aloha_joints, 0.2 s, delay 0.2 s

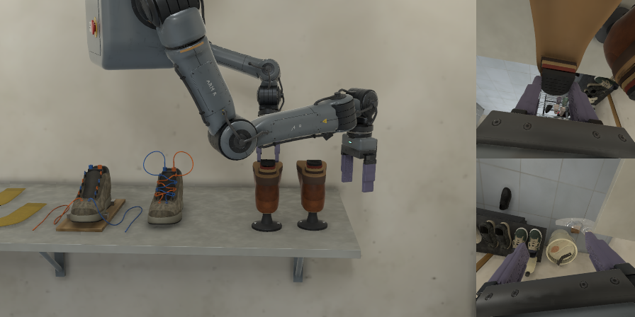R joints 21 -5 -1 83 -18 -105 20, 541 -183 254, 0 0 -100, 0 100 0, 94. L joints 59 45 -79 77 -72 7 4, 468 242 234, -17 -39 -91, 92 -39 0, 46. Torso joints 647. Base. Camera -279 -1551 672, 33 92 -22, 94 -34 0
[1.034, 0.790, -1.377, 1.349, -1.257, 0.118, 0.070, 0.49, 0.359, -0.088, -0.009, 1.454, -0.315, -1.828, 0.345, 1.00, 0.647, 0.000, 0.000, 0.000]

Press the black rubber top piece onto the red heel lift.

[1.021, 0.779, -1.381, 1.330, -1.242, 0.115, 0.058, 0.34, 0.359, -0.087, -0.008, 1.455, -0.316, -1.829, 0.344, 1.00, 0.647, 0.000, 0.000, 0.000]
